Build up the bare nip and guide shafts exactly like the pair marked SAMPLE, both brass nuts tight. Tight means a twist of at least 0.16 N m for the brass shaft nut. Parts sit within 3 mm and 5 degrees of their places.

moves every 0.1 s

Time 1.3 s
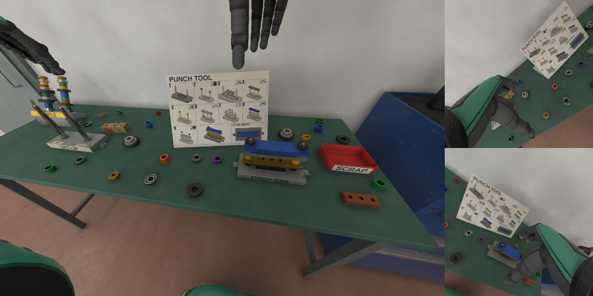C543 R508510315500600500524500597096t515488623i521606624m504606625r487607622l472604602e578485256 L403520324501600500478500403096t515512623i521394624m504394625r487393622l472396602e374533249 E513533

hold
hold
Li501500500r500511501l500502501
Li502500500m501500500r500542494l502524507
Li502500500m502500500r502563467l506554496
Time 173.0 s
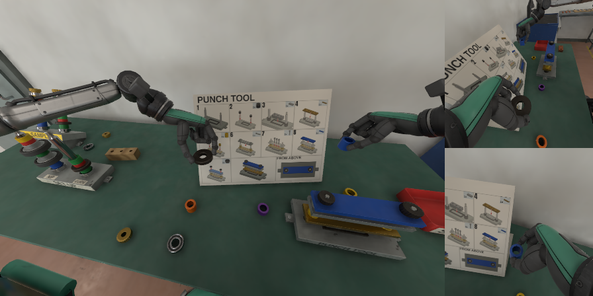C543 R590572329451587509518500598014t516526624i516566625m506545562r490543556l478542551e626530217 L485569318523586455411500455032t515486624i515424625m506455563r490458556l478458551e386531277 E513533

R453478491500491500500e499493506
R453479491500491500500e498492509
R453478491500491500500e498491510
R453478490500491500500e497490513
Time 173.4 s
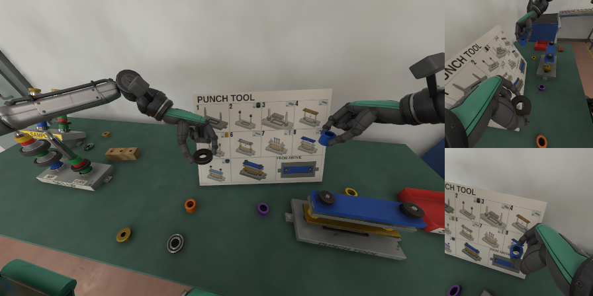C543 R570563325450587503505500600014t516526624i516566625m506545562r490543556l478542551e625526221 L485569318523586455411500455032t515486624i515424625m506455563r490458556l478458551e386531277 E513533

R453479490500492500500e496490514
R453479491500492501500e494488517
R454479491499492501500
R461482492500493500500
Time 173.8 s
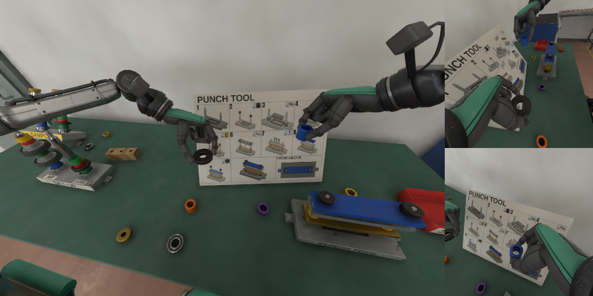C543 R548553321450587496492500600014t516526624i516566625m506545562r490543556l478542551e623522227 L485569318523586455411500455032t515486624i515424625m506455563r490458556l478458551e386531277 E513533

R471487494500495500500
R485493497500497501500
R495497499
hold
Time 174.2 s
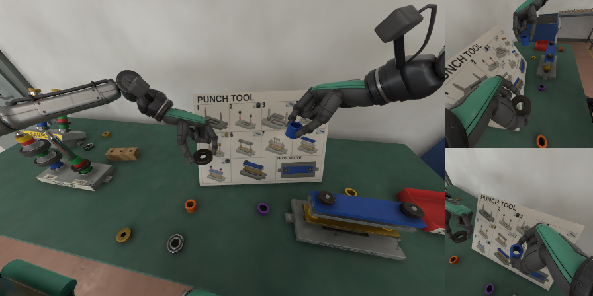C543 R542551320450587494488500599014t516526624i516566625m506545562r490543556l478542551e621520231 L485569318523586455411500455032t515486624i515424625m506455563r490458556l478458551e386531277 E513533

hold
hold
B500505500
B499514500
B499525500
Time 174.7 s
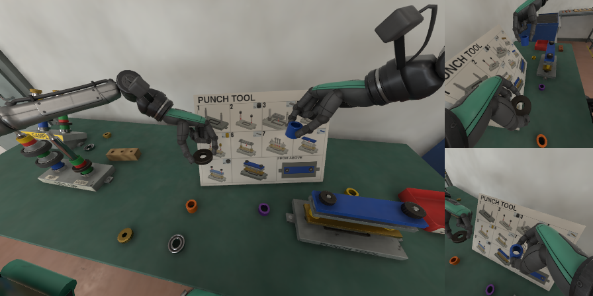C543 R542551320450586494489500599014t516526624i516566625m506545562r490543556l478542551e620520231 L485569318522587455411500455032t515486624i515424625m506455563r490458556l478458551e385531277 E513533

R495499500 B498535499
B498544499
R497499500500500499500 B497551499
B497555500
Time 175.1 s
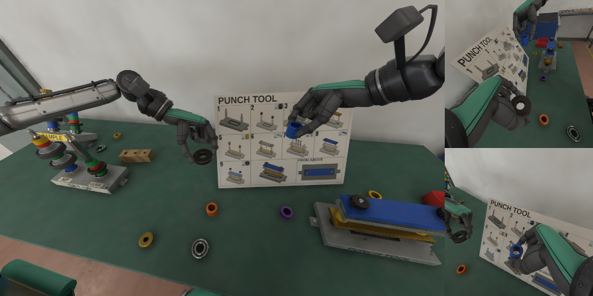C543 R542551320450586494489500599014t516526624i516566625m506545562r490543556l478542551e618520232 L485569318523587455411500455032t515486624i515424625m506455563r490458556l478458551e383531278 E513533

B496557500
B497558499
B497556499
B497552499
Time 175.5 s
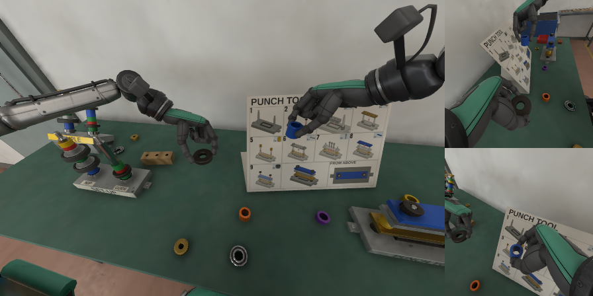C543 R542551320451587494488500599014t516526624i516566625m506545562r490543556l478542551e621520231 L485569318523586455411500455032t515486624i515424625m506455563r490458556l478458551e387531277 E513533

B497545500
B498537500
B499528500
B499518499
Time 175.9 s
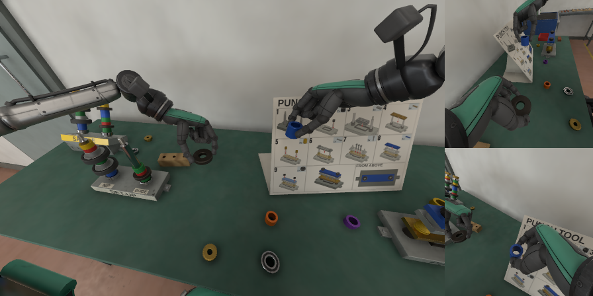C543 R542551320451587494488500599014t516526624i516566625m506545562r490543556l478542551e622520231 L485569318523586455411501455032t515486624i515424625m506455563r490458556l478458551e387531277 E513533

hold
hold
hold
hold
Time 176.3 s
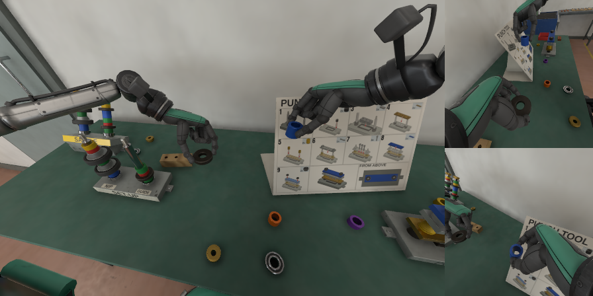C543 R542551320450587494489500599014t516526624i516566625m506545562r490543556l478542551e621520231 L485569318523587455411500455032t515486624i515424625m506455563r490458556l478458551e386531277 E513533

hold
L496500502
L489502508
L481506517
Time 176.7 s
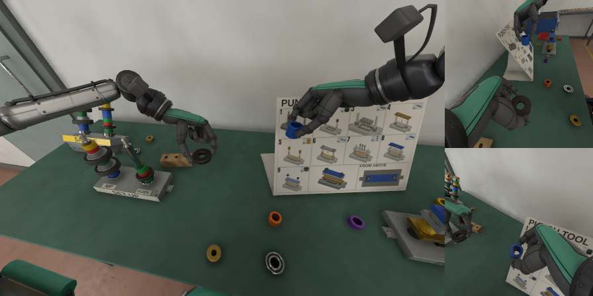C543 R542551320450587494488500599014t516526624i516566625m506545562r490543556l478542551e621520231 L483569319523586455411500455032t515486624i515424625m506455563r490458556l478458551e386531277 E513533

L471509526
L464512531
L460513533
L461512534
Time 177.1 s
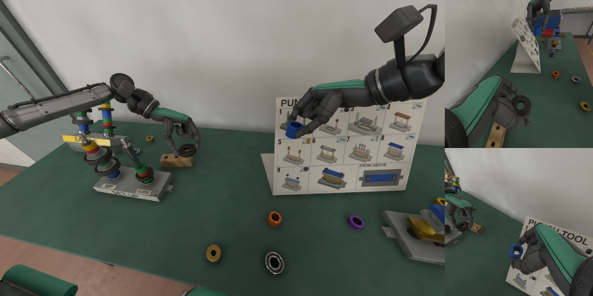C543 R542551320450587494489500599014t516526624i516566625m506545562r490543556l478542551e621520231 L469574331523586455411500455032t515486624i515424625m506455563r490458556l478458551e386533277 E513533

L461512534
L462513533e508500510
L462513533
L461512534
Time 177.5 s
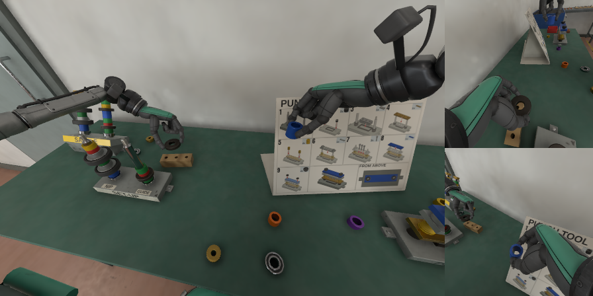C543 R542551320450587495489500599014t516526624i516566625m506545562r490543556l478542551e621520231 L453580346523586455411500455032t515486624i515424625m506455563r490458556l478458551e389534281 E513533

L461513534
L463512533
L470510527
L478507519
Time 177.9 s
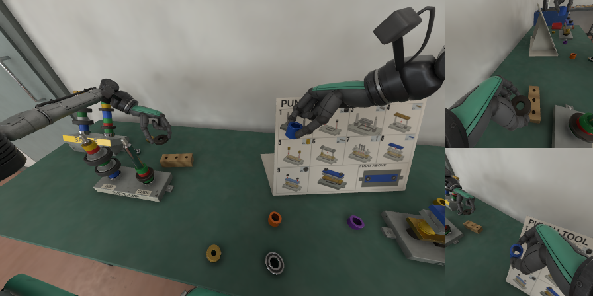C543 R542551320450587494489500599014t516526624i516566625m506545562r490543556l478542551e621520231 L438586359523586455411500455032t515486624i515424625m506455563r490458556l478458551e398537290 E513533

L488503510
hold
L500499500
hold
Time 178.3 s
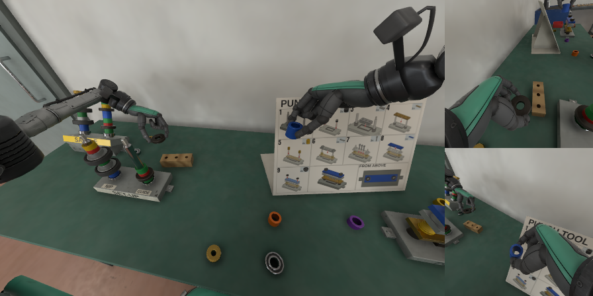C543 R542551320450587494489500599014t516526624i516566625m506545562r490543556l478542551e621520231 L434587361522587455411500455032t515486624i515424625m506455563r490458556l478458551e401538292 E513533

R498499500
R487499500500499500500
R474499500500498500500
R460499501500497500500
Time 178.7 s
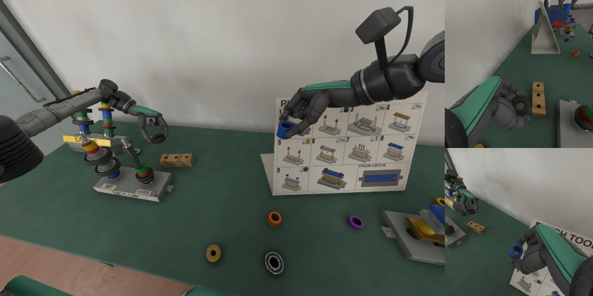C543 R537551320450587494487500599014t516526624i516566625m506545562r490543556l478542551e619519234 L434587362522587455411500455032t515486624i515424625m506455563r490458556l478458551e401538292 E513533

R451499502500497500500
R448498502500497500500e478484532
R448498501500497500500e475483531 Le500497500
R448498501500497500500e472486532
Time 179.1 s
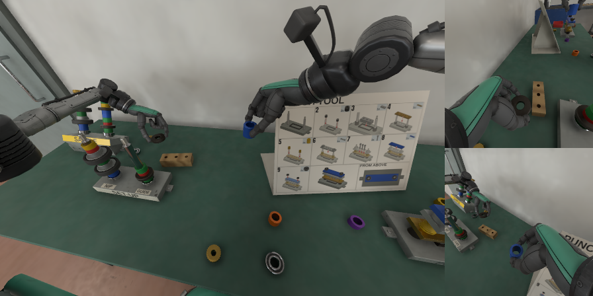C543 R513550321451587491482500598014t516526624i516566625m506545562r490543556l478542551e611512247 L434586361522587455411500455032t515486624i515424625m506455563r490458556l478458551e401538292 E513533

R448497501500497500500e471487530
R448499501500497500500e467489530
R448498502501497501500e464487527
R448498502501497501500
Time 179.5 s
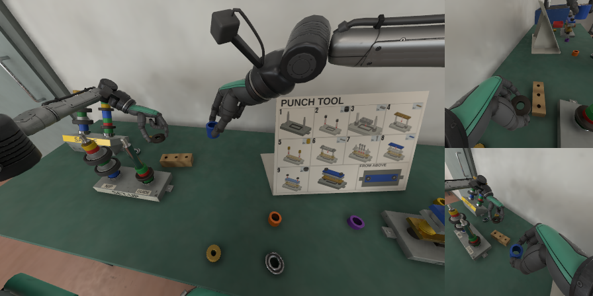C543 R494550322452587489478500597014t516526624i516566625m506545562r490543556l478542551e597507260 L434586361522587455411500455032t515486624i515424625m506455563r490458556l478458551e401537292 E513533

R449498502500497500500
R449498501500497500500
R449498501501497501500e457495519
R449498502501497501500e457496516
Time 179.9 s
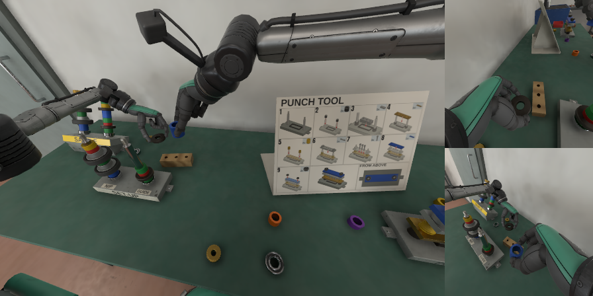C543 R469549323452587486472500596014t516526624i516566625m506545562r490543556l478542551e580505270 L434586361522587455411500455032t515486624i515424625m506455563r490458556l478458551e401537292 E513533

R448498502500497500500e454500515
R448497502500497500500e452502513
R451498501501497500500e456508511
R460498501501498501500e464514510
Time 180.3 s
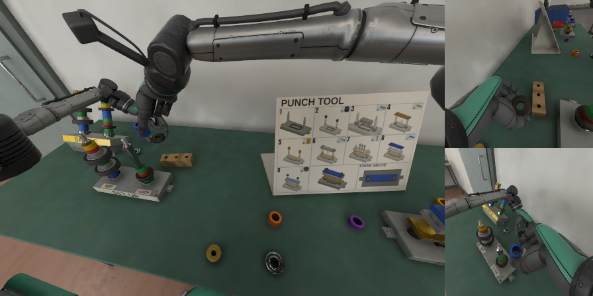C543 R448549323454587484468501595014t516526624i516566625m506545562r490543556l478542551e560506276 L434586361522587455411500455032t515486624i515424625m506455563r490458556l478458551e401537292 E513533

R471499501500498501500
R485498501
hold
hold
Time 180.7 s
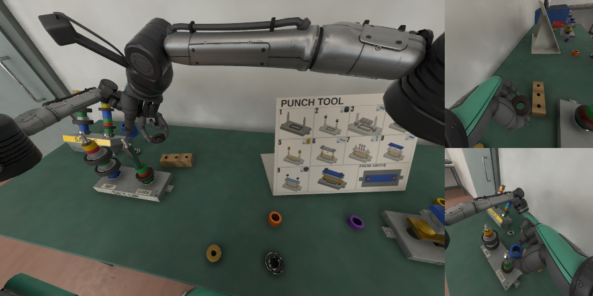C543 R442549324453587483466501594014t516526624i516566625m506545562r490543556l478542551e553510278 L434587361522587455411500455032t515486624i515424625m506455563r490458556l478458551e401537292 E513533

hold
hold
hold
R491500498
R482502497
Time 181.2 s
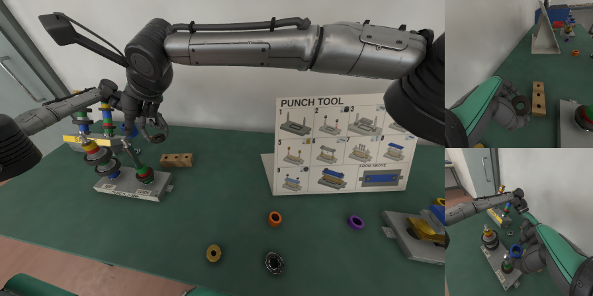C543 R441549324453587483467500594014t516526624i516566625m506545562r490543556l478542551e552510278 L434587361522587455411500455032t515486624i515424625m506455563r490458556l478458551e401537292 E513533

R481505496
R488508497
R496512498
R500516499e500514504
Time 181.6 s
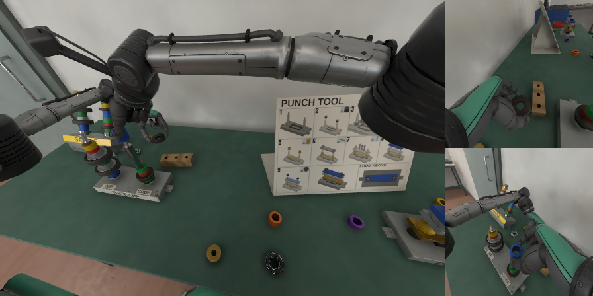C543 R436552323453587483466500594014t516526624i516566625m506545562r490543556l478542551e547512278 L435587361522587455411500455032t515486624i515424625m506455563r490458556l478458551e401537292 E513533

R501516500e501515505
R500516500e500513504
R500524499e502520505
R500534500e504531506
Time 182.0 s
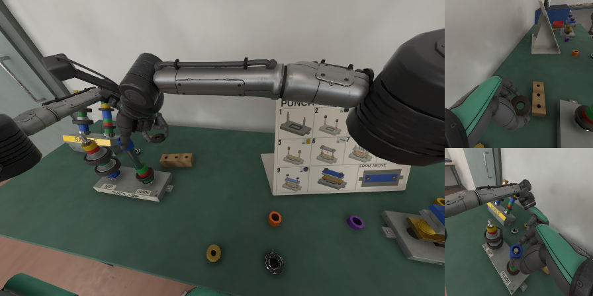C543 R435561323453587483466500594015t516526625i516566625m506545562r490543556l478542551e548519280 L434586362522587455411500455032t515486624i515424625m506455563r490458556l478458551e401537292 E513533

R500541501e502536506
R500539500e501533504
R500530500501501500500t501518495i501485496e501526502
R500518500e502518500
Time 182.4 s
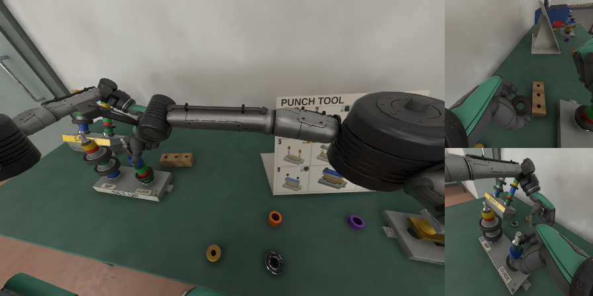C543 R435576322453587483467500594015t516525625i516566625m506545562r490543556l478542551e548532281 L434586361522587455411500455032t515486624i515424625m506455563r490458556l478458551e401537292 E513533

R501507500
R501502500
hold
hold
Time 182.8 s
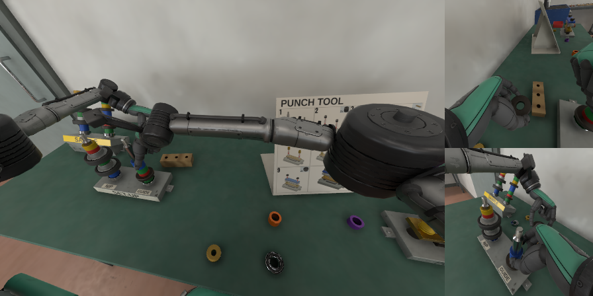C543 R436578323453587484467500594015t516526625i515566625m506545562r490543556l478542551e548534282 L434587361522587455411500455032t515486624i515424625m506455563r490458556l478458551e401537292 E513533

R501500501t500514497i502488497 L493493492500505500500
R503499502t500505499i501496499 L485486484500510500500
R514496505t500499500i500501500 L482480478500514500500
R528492509t499499500 L485476476500517500500
